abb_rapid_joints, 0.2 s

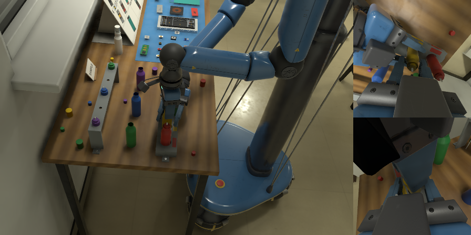R joints -47 6 56 78 -24 -91, 362 222 62, 23 84 -50, 97 -26 0, 50. L joints 1 -12 106 0 -94 -167, 363 220 109, 0 0 -100, -23 97 0, 36. Torso joints 765. Base. Camera 367 958 891, -3 -67 -74, -100 -4 8
T_ROB_R: MoveAbsJ [-47.3,6.2,56.3,77.7,-24.3,-91.0], vmax, fine, tool0;
T_ROB_R: g_MoveTo 50.3;
T_ROB_L: MoveAbsJ [0.9,-11.6,105.8,0.2,-94.4,-167.3], vmax, fine, tool0;
T_ROB_L: g_MoveTo 36.3;
Set_torso [764.9];
Set_base [0.0,0.0,0.0];

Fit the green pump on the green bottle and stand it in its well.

T_ROB_R: MoveAbsJ [-45.6,3.0,60.7,75.4,-26.1,-89.4], vmax, fine, tool0;
T_ROB_L: MoveAbsJ [0.9,-11.8,109.4,0.2,-97.6,-167.3], vmax, fine, tool0;
Set_base [-0.1,0.0,0.0];
